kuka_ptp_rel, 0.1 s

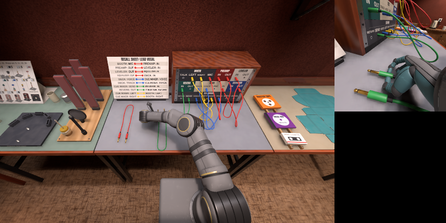R joints -10 80 45 62 77 -84 0, 607 171 -2, 63 -3 -78, -5 -100 0, 2, tips 15 28 90, 20 47 92, 5 38 53. Torso joints 561. Base. Head 0 49. Camera 18 159 711, 66 0 -75, 0 -100 0

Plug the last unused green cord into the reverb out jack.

PTP_REL {A1 0.52, A2 -1.16, A3 0.33, A4 1.25, A5 0.33, A6 -0.42, A7 -0.01}
GRIP(0.0)
SET_thumb({thumb_x 0.3, thumb_y -0.9, thumb_z -0.1})
